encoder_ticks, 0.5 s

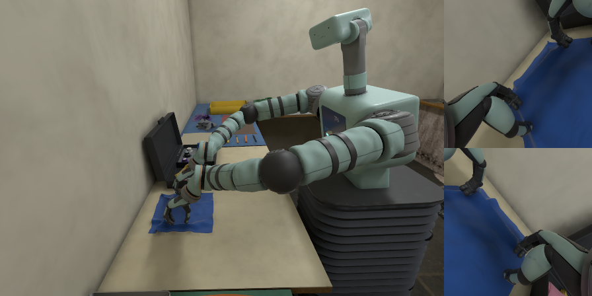R joints 88 29 -86 64 67 -59 82, 674 -42 23, 2 0 -100, 99 10 2, 33, tips 13 16 104, 17 62 105, 4 62 105. L joints 88 42 -92 75 67 -53 84, 667 129 23, 2 0 -100, -100 7 -2, 34, tips 13 -16 104, 17 -62 105, 4 -62 106. Torso joints 186. Base. Camera 491 771 548, 2 -93 -38, -100 -1 -4
3046,2372,1072,2772,2808,1380,2980,33,13,16,104,17,62,105,4,62,105,3053,2527,1001,2896,2805,1441,3002,34,13,-16,104,17,-62,105,4,-62,106,186,0,0,2048

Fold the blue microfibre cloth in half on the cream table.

3038,2367,1072,2762,2801,1391,2973,34,13,17,104,17,62,105,4,62,106,3042,2520,1001,2886,2793,1449,3003,34,13,-16,104,17,-63,105,4,-62,105,186,0,0,2048
